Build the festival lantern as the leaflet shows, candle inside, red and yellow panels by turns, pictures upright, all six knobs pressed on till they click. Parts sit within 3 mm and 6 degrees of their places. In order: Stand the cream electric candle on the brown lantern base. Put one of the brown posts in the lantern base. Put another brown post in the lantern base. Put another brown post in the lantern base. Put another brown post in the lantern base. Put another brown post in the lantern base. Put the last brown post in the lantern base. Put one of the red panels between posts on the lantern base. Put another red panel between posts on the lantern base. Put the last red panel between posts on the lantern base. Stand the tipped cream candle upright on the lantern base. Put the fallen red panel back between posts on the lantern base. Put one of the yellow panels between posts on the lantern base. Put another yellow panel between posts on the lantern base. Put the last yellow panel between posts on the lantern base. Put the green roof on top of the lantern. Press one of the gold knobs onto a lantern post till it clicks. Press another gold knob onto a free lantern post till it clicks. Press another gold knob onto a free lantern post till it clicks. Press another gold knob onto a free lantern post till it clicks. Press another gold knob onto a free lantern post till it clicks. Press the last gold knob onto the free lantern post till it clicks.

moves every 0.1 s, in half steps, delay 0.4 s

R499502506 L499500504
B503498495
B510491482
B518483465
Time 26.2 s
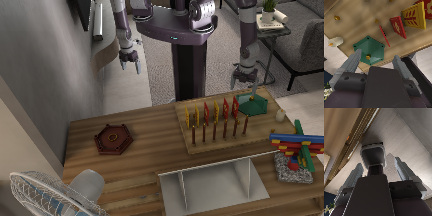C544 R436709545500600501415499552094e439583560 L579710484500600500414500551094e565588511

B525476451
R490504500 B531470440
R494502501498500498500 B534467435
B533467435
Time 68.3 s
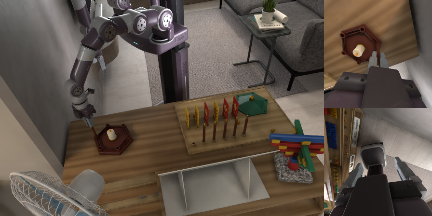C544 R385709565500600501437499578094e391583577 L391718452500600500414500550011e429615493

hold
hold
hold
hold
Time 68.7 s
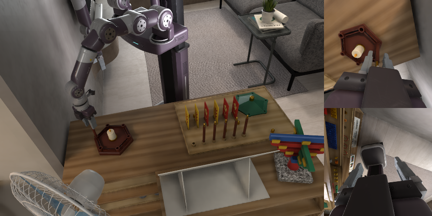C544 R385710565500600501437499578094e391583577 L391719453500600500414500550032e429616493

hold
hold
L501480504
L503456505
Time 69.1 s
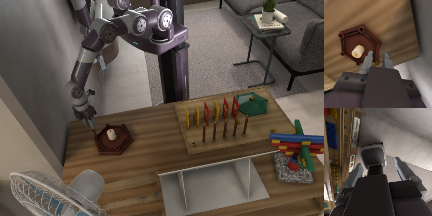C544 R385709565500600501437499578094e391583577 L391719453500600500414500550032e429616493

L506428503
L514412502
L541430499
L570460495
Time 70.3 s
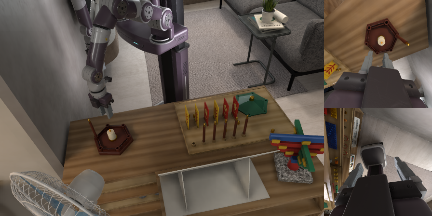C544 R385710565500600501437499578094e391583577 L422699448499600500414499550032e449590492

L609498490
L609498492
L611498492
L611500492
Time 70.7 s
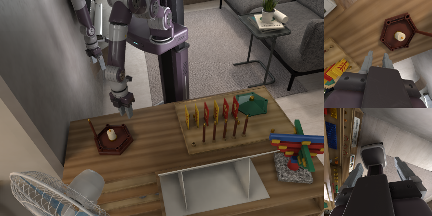C544 R385710565500600501437499578094e391583577 L442699446499600500414499550032e458586490

L609498490
L611498490
L611500490
L611500490
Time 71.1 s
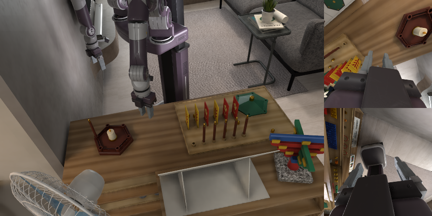C544 R385710565500600501437499578094e391583577 L466698443499600500414500550032e472584487

L609502490
L609506490
L609512492
L607520491
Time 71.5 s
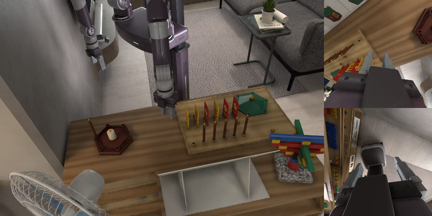C544 R385710565500600501437499578094e391583577 L490698440499600500414500550032e486584486

L597540492
L578560495
L545576499
L515582505
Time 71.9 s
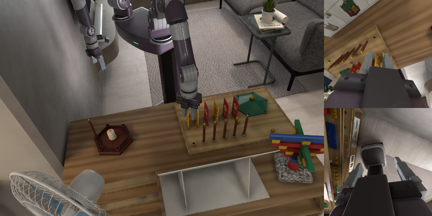C544 R385709565500600501437499578094e391583577 L515700436500600500414500550032e503590484

L501568504
L499546504
L499522506
hold
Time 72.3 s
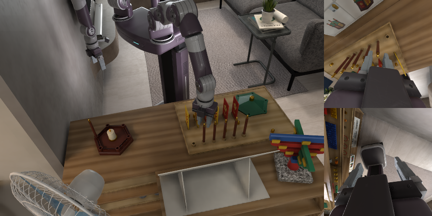C544 R385709565500600501437499578094e391583577 L526715435500600500414500550032e511603479

hold
hold
hold
hold
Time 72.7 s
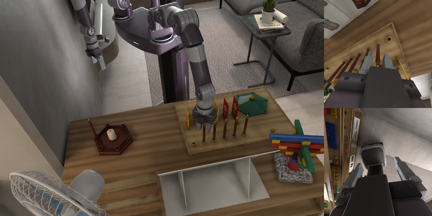C544 R385710565500600501437499578094e391583577 L526722435500600500413500550032e512607478

L499500504
hold
hold
L499500504500500502468
hold
L499500504500500500500
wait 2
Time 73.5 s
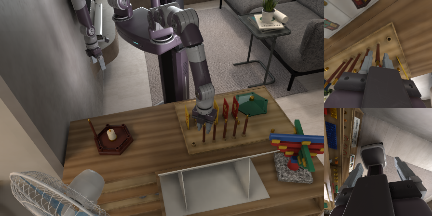C544 R385710565500600501437499578094e391583577 L526722435500600500413500550027e512607478

hold
L499478504
L495454505
L474436512
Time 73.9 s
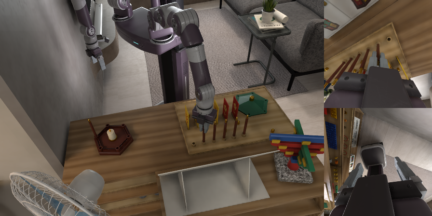C544 R385710565500600501437499578094e391583577 L526722435500600500413500550011e511607478

L448434520
L421452526
L404474529
L397492532
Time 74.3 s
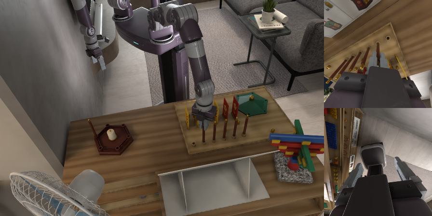C544 R385709565500600501437499578094e391583577 L525715435500600499413500550011e511603479

L395500533
L395502533
L395502533
L395502533
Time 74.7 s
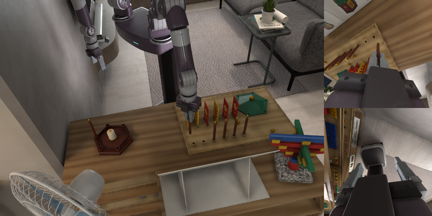C544 R385710565500600501437499578094e391583577 L507706440501600499413501550011e501591483

L395502533
L393502533
L395502533
L394504531
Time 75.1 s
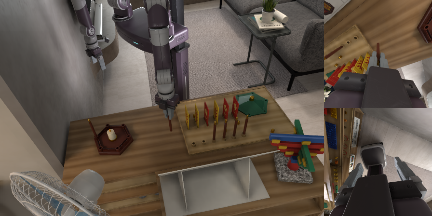C544 R385709565500600501437499578094e391583577 L482707448501600500413501550011e483587484

L396504531
L395502533
L395502533
L396502531
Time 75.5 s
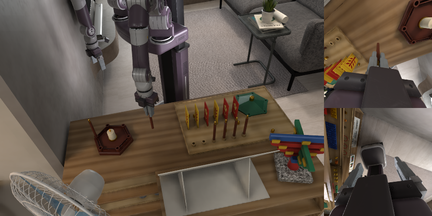C544 R385710565500600501437499578094e391583577 L462707453501600500413501550011e472586486

L396502531
L393502533
L395504533
L400504530
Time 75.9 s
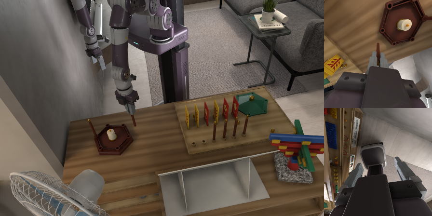C544 R385709565500600501437499578094e391583577 L439708460501600500413501550011e456587491

L406504529
L427504525
L453508517
L476514510
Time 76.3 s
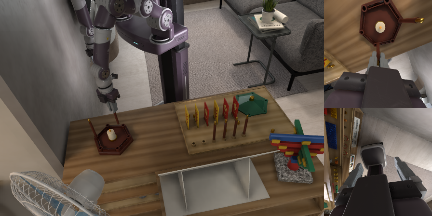C544 R385709565500600501437499578094e391583577 L417708466501600500413500550011e443590497

L493516507
L499512504
L502508502
hold
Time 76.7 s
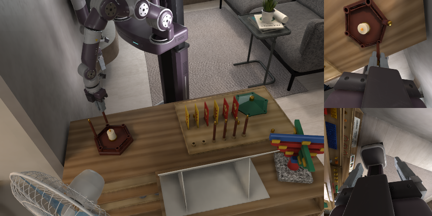C544 R385709565500600501437499578094e391583577 L403710470500600501413500550011e434595501

hold
hold
hold
L502504502
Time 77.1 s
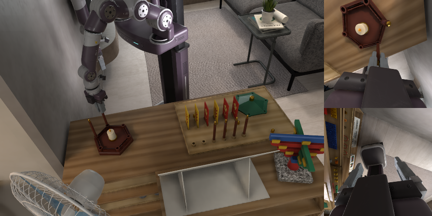C544 R385709565500600501437499578094e391583577 L403712470500600501413500550011e433597500

L502508502
L502514502
L501516504
L501514504
L501508504
hold
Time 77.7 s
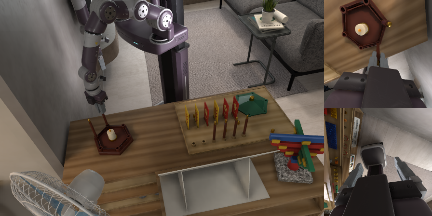C544 R385709565500600501437499578094e391583577 L403713470500600500413500550011e433597500

hold
hold
L501510504
L501520504
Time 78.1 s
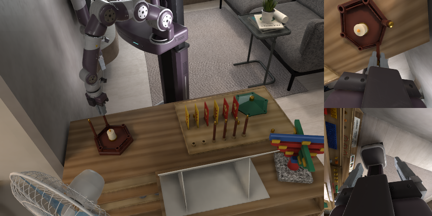C544 R385709565500600501437499578094e391583577 L403716470500600500413500550011e432600499

L500518502
L500506502498500500521
L501502504
hold
hold
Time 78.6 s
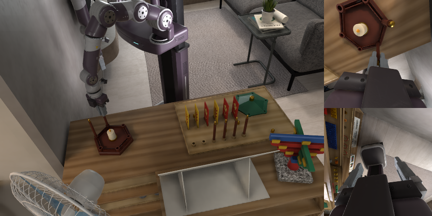C544 R385710565500600501437499578094e391583577 L403719470500600501413500550011e432602499

hold
hold
hold
hold
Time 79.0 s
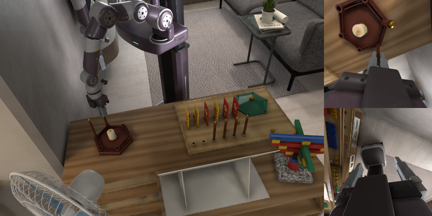C544 R385709565500600501437499578094e391583577 L403719470500600500413500550028e431602499

hold
hold
hold
hold
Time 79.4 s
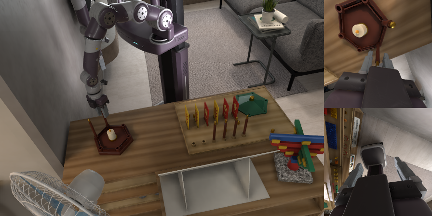C544 R385709565500600501437499578094e391583577 L403719470500600500413500550032e432602499

hold
hold
L501480504
L502454502
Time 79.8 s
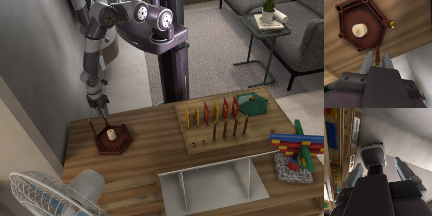C544 R385710565500600501437499578094e391583577 L403719470500600500413500550032e432602499

L504426503
L512410502
L539428494500502500500
L569460487
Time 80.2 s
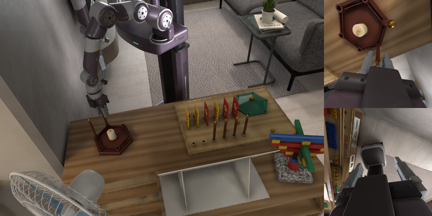C544 R385710565500600501437499578094e391583577 L403716470500600500413500550032e433598500

L592484481500502500500
L605496477498502500500
L609500477
L609500479498500500500
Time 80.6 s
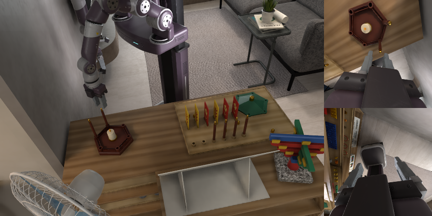C544 R385710566500600501437499578094e391583577 L407701469499600499414500551032e439588503

L609500479498498500500
L611502478498496500500
L609502477498496500500
L609502477498496498500
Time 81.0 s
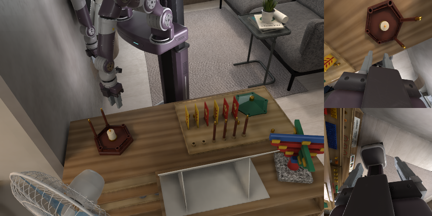C544 R385710565500600501437499578094e391583577 L431699463498600499414499552032e454581498

L611500478498494498500
L609500477498494500500
L609500477496496499500
L611502478496496499500
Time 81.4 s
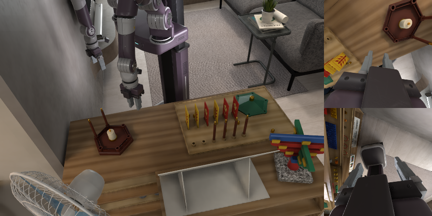C544 R385710565500600501437499578094e391583577 L454699457497600498413499550032e469580493

L611502478498496500500
L611500478
L611500478498498498500
L611502478496500497500
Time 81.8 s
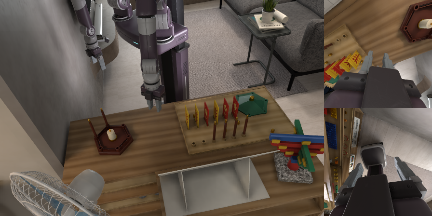C544 R385710565500600501437499578094e391583577 L475699452497600496412499547032e480580491

L609504477
L611504478498502500500
L611508480498504500500
L607516479496506499500
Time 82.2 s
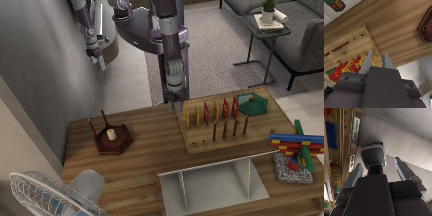C544 R385710565500600501437499578094e391583577 L501699445496600495411499545032e498583490

L596534481496506499500
L579554487498504500500
L545574495
L516584501498502498500
